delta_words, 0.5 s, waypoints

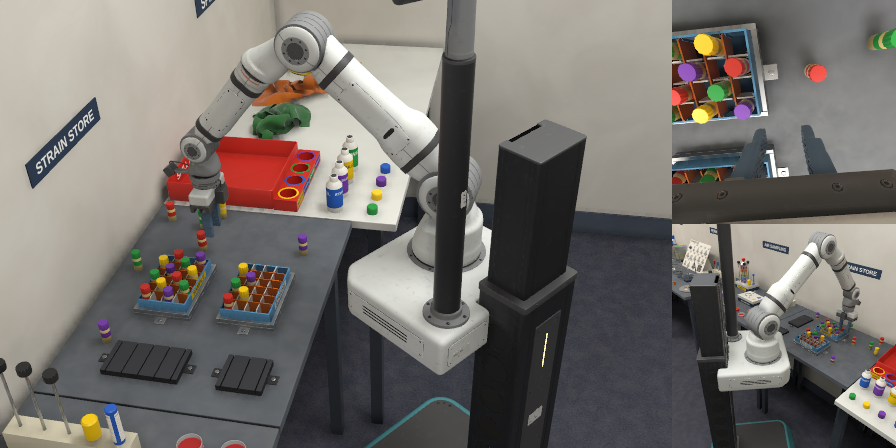R -333 1079 1562, 0 100 0, 22 0 97, 37. Base. Camera 1190, -2 57 82, 100 4 0

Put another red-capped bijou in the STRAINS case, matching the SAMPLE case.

R left 45 down 34 away 59 tipaway 0 B500500500
